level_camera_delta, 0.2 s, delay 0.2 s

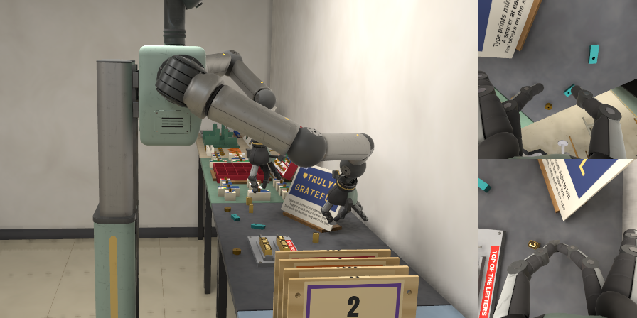R 320 528 1778, -10 85 52, 96 -5 26, 2, tips 0 -13 145, 23 100 132, 0 7 147, -23 98 133. L 87 483 2007, 3 100 5, -53 5 -85, 44, tips 0 32 145, 23 -103 129, 0 -30 147, -23 -102 129. Base. Camera 611, 0 19 98, 100 -2 0

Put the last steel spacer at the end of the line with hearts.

R500504481468417477498t500505498i500500500m500490496r500499500 L500500501500500500501t500500500i500501500m500500500r500500500 B500500500
